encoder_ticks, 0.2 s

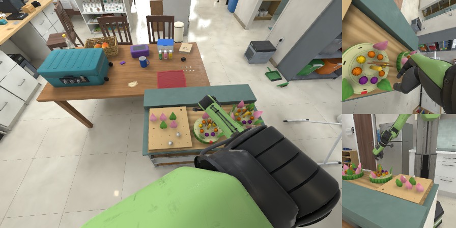R joints -4 35 92 -100 44, 307 -473 194, -60 -8 -80, 47 -84 -27, 7, tips 15 31 124, 16 63 126, 6 43 74, -10 40 66. Torso joints 936. Base. Head -28 58. Camera 111 -33 897, 47 -25 -85, -47 -88 0
2005,2450,3096,909,2545,7,15,31,124,16,63,126,6,43,74,-10,40,66,936,0,0,2048,1728,2707

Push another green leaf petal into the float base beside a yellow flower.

2004,2450,3097,909,2545,7,15,30,124,16,63,126,6,43,74,-10,40,66,936,0,0,2129,1729,2707
